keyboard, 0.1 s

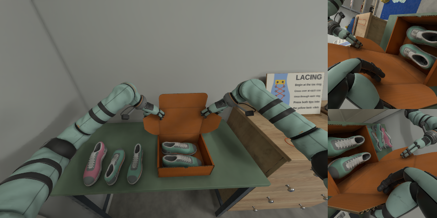R 231 360 438, -1 91 41, -99 3 -10, 30, tips 12 22 103, 18 61 105, 4 68 104. L -57 361 429, -2 91 41, -100 -4 5, 60, tips 12 -2 104, 18 -75 105, 5 -74 105. Base. Camera 1403, -1 58 81, 100 1 0

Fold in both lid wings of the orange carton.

R> a2 r1 s2 e4 j2 x10 thumb 0 -2 0 middle 0 -1 0 L> d2 r1 s2 q4 l2 x3
